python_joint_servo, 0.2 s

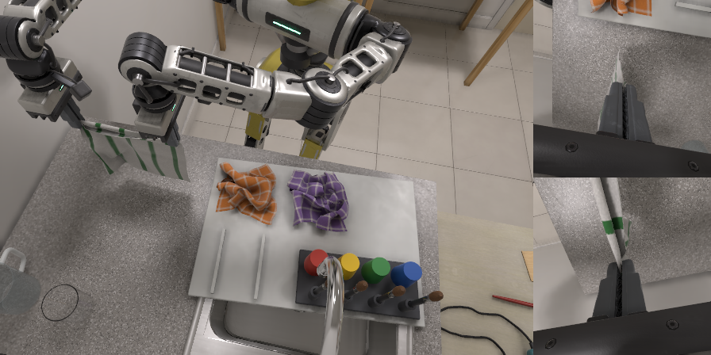R joints 118 29 -110 57 -67 99 -84, 555 -245 421, 0 0 -100, 94 34 0, 3. L joints 105 -5 -77 54 95 -108 -10, 485 -49 422, 0 0 -100, 94 34 0, 2. Torso joints 444. Base. Camera 730 299 1011, -41 -22 -89, -52 85 3
right.servo_j([2.059, 0.505, -1.917, 0.994, -1.168, 1.723, -1.472])
right.gripper.move(0.003)
left.servo_j([1.833, -0.081, -1.343, 0.934, 1.666, -1.889, -0.168])
left.gripper.move(0.002)
torso.move(0.444)
base.move(0.000, 0.000, 0.000)

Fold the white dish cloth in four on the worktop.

right.gripper.move(0.000)
left.servo_j([1.833, -0.081, -1.343, 0.934, 1.666, -1.891, -0.168])
left.gripper.move(0.001)
